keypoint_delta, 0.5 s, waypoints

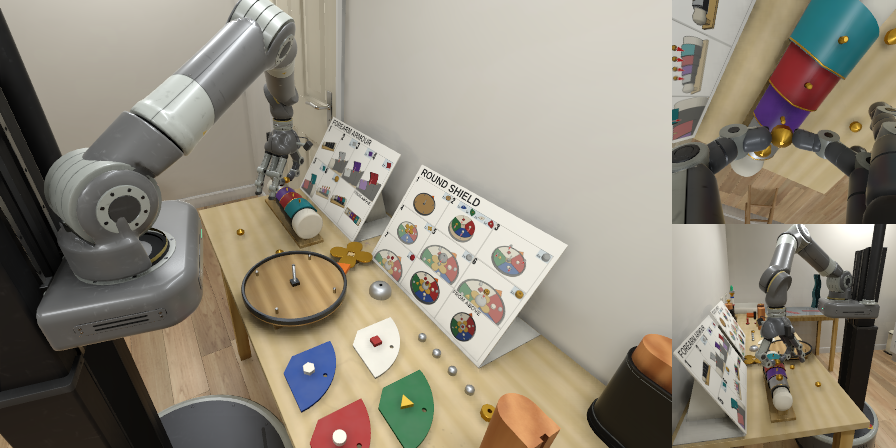R -162 524 1087, -2 100 -4, -54 -4 -84, 20, tips 0 -25 158, 30 102 174, 0 18 160, -30 95 176. Base. Camera 657, 0 53 85, 100 0 0

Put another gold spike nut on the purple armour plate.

R502512496492499489508500514t500504499i500500500m500495497r500500500 B500500500
